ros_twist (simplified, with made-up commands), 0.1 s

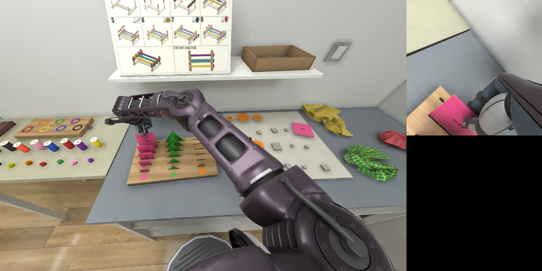R 637 -1 91, -22 2 -98, 92 -32 -21, 0, tips 12 28 104, 20 40 105, 4 39 104, -9 36 48, -18 34 44. Base. Head -28 47. Camera 122 -39 555, 60 -32 -73, -47 -88 0

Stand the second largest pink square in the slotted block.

twist: {linear: {x: -0.047, y: 0.009, z: -0.008}, angular: {x: -0.15, y: -0.58, z: 0.00}}
gripper: {position: 0.000}
thumb: {thumb_x: 0.000, thumb_y: 0.000, thumb_z: 0.000}
index: {index_x: 0.000, index_y: 0.000, index_z: 0.000}
middle: {middle_x: 0.000, middle_y: 0.000, middle_z: 0.000}
ring: {ring_x: 0.000, ring_y: 0.000, ring_z: 0.000}
little: {little_x: 0.000, little_y: 0.000, little_z: 0.000}
cmd_vel: {linear: {x: 0.000, y: 0.000}, angular: {z: 0.00}}
head: {pan: 0.00, tilt: 0.00}
